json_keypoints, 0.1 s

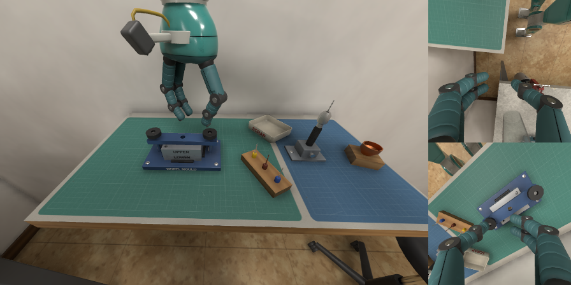R 430 36 108, -2 1 -100, 57 82 -1, 35, tips 0 -27 145, 12 26 147, -12 26 146. L 296 337 131, 0 0 -100, -100 -2 0, 38, tips 0 28 145, 12 -27 147, -12 -27 147. Base. Head 0 40. Camera 193 0 239, 76 0 -64, 0 -100 0
{"right": {"points": [432.2, 35.5, 228.5, 414.0, 13.4, 108.7, 445.6, 58.9, 108.3], "thumb": [0.0, -26.8, 145.5], "index": [11.5, 25.6, 146.9], "middle": [-11.5, 25.9, 146.4]}, "left": {"points": [295.7, 337.8, 251.1, 266.9, 336.9, 131.0, 325.1, 338.0, 131.2], "thumb": [0.0, 28.4, 145.0], "index": [11.5, -26.9, 146.5], "middle": [-11.5, -26.9, 146.7]}, "base": [0.0, 0.0, 0.000], "head": [-0.001, 0.701]}

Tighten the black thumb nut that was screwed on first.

{"right": {"points": [431.5, 16.3, 222.5, 423.9, -10.2, 102.4, 435.8, 44.6, 102.6], "thumb": [0.0, -26.9, 144.8], "index": [11.5, 25.5, 147.0], "middle": [-11.5, 25.4, 146.7]}, "left": {"points": [295.7, 338.0, 251.4, 267.0, 337.0, 131.3, 325.2, 338.2, 131.5], "thumb": [0.0, 28.1, 145.0], "index": [11.5, -27.0, 146.4], "middle": [-11.5, -26.9, 146.6]}, "base": [0.1, 0.0, 0.000]}
